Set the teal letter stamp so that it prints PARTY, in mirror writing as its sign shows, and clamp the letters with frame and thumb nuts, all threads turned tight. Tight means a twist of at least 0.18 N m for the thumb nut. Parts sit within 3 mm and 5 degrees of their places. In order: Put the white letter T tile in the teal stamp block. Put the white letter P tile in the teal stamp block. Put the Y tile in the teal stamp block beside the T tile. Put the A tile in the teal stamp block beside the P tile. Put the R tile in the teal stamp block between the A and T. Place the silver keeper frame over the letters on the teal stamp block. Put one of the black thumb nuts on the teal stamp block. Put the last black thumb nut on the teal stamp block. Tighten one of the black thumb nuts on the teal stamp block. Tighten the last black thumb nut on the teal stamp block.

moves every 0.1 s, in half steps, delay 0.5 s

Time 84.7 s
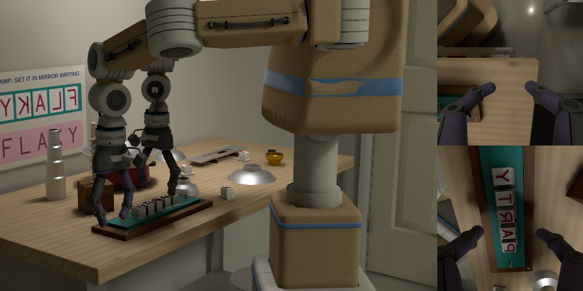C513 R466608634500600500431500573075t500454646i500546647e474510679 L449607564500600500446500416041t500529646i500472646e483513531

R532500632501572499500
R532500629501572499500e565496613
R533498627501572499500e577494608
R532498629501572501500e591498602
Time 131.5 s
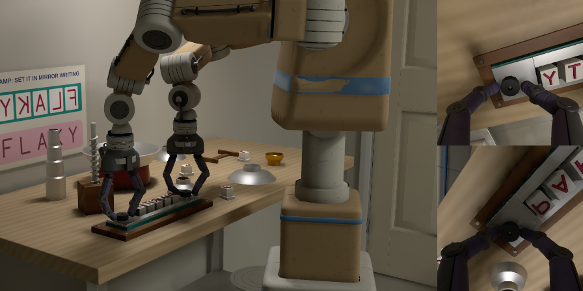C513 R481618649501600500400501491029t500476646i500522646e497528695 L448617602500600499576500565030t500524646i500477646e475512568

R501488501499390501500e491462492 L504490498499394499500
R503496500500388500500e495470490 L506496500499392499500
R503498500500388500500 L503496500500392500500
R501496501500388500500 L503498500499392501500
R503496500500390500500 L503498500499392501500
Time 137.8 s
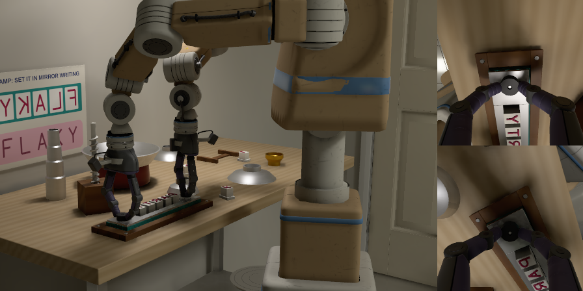C513 R481617649500600500514500401020t500481645i500518646e496524694 L448617602501600500440501580020t500518645i500482646e474514567

R501498501500610500500e501504501 L504496498500608500500e502500504
R501496501500600500500 L503496500500600500500
R501496501500564500500 L503496500501564501500
L503496500501524501500
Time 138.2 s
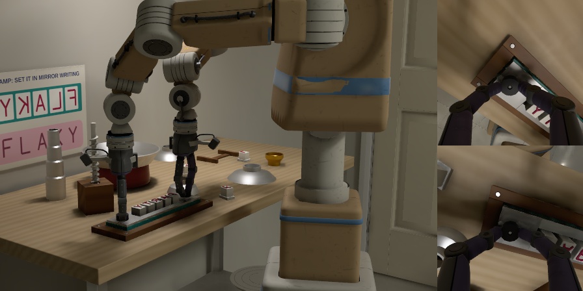C513 R481617649500600500448500415020t500481645i500518646e496524694 L448617602501600499503501600020t500519646i500482646e474515567

L503496500500504500500
hold
hold
hold
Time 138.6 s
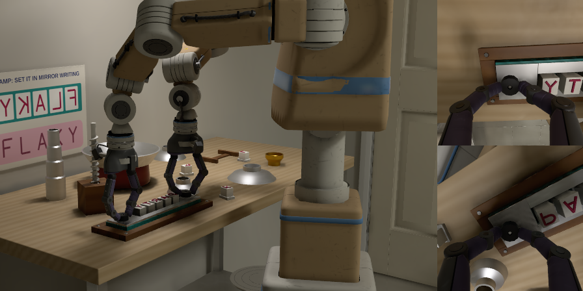C513 R481617649500600500403500474020t500481645i500518646e496526695 L448617602500600499571500570020t500519646i500482646e474513567

hold
hold
R503496500500502500500
hold
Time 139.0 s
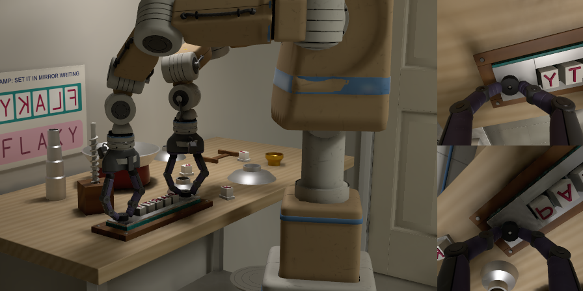C513 R481617649500600500403500476020t500481645i500518646e496526695 L448617602500600499572500569020t500519646i500482646e474513567

hold
Rt500515494i500477490 Lt500484493i500523490
Rt500505498i500492497 Lt500494498i500508497
Rt500499500i500501500 Lt500501500i500499500
Rt500497500i500503500 Lt500503500i500497500
R501496501t500497500i500503500 Lt500504500i500496500
hold
Ri500502500 Lt500502500
Rt500499500i500502500
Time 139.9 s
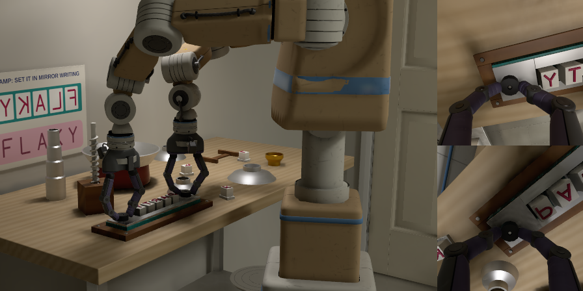C513 R481617649500600500403500477022t500480645i500519646e496526695 L448617602500600499572500569023t500520646i500480646e474513567

R503496500500492500500i500502500 L503496500500494500500t500501500i500499500
R503490500500456500500t500498501 L503490500500456500500t500501500
R503486500500416500500 L503486500500416500500
R503488500500394500500e496470496 L501488499500396500500
R503494500500392500500i500501500e495468490 L503494500500394500500
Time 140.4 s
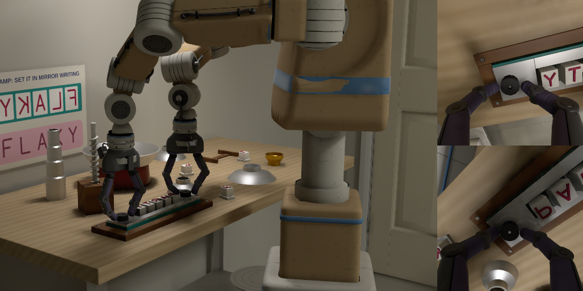C513 R481617649500600500403500477029t500477645i500522646e496526695 L448617602500600499572500569030t500524646i500477646e474513567

R501496501499392501500 L503496500499394501500
R501498501500390500500 L503498500500390500500
R503498503500390500500 L503498500500392500500
R503496500500392500500e498474487 L506498500500394500500
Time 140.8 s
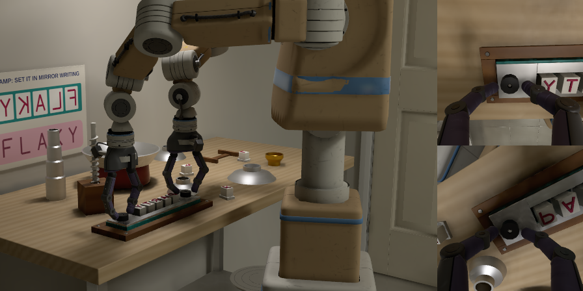C513 R481615649500600500420500440032t500475646i500524646e496522694 L448615602500600500539500592032t500524646i500476646e474515565

R503496500500390500500 L503496500499392499500
R503498500500388500500 L503496500500390500500
R503498503500392500500e499474483 L504498501500392500500
R501496501500390500500e499482489 L504498501500390500500e502510504
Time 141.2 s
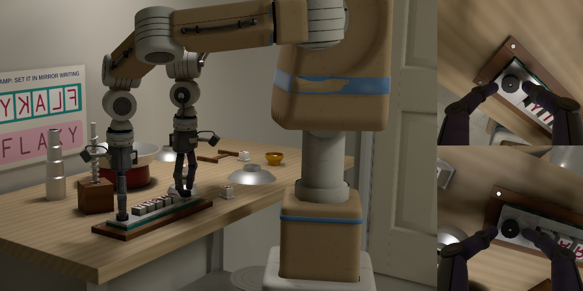C513 R481615649500600500486500401033t500475646i500524646e495517692 L448615602501600500464500593032t500525646i500476646e474520563

R503496500500392500500e500500497 L503496500500392500500
R503498500500390500500 L503496500500392500500e500500503
R503498503500390500500e500500500 L503498500499392499500e500498508
R501496501500390500500e500508506 L503496500499392499500
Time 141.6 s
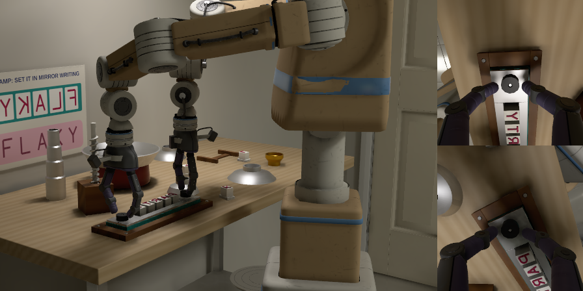C513 R481615649500600500561500421033t500475646i500524646e495511689 L448615602500600501408500540032t500525646i500476646e475524561

R503498503500390500500 L504496501500392500500e500500503
R504498501500392500500e500500497 L503498500500392500500
R503496500500390500500 L503496500500392500500e500500506
R503498500500390500500e500502500 L503496500500392500500e500498506
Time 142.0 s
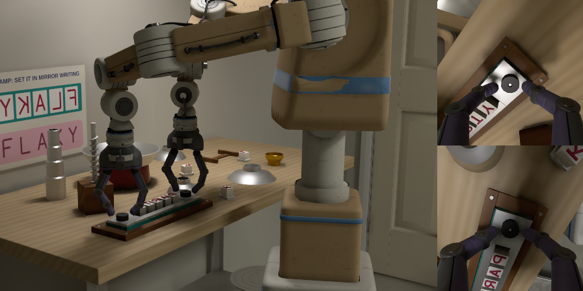C513 R481615649500600500599500488033t500475646i500524646e495510689 L448615602500600501407501464032t500525646i500476646e475524561

R501498501500390500500e500508503 L503496500499392501500
R501498501500392500500e500506503 L504498501500392500500e500502506
R501498501500390500500e500500497 L506498500500392500500
R503498500500392500500e500502503 L503496500500392500500e500498506
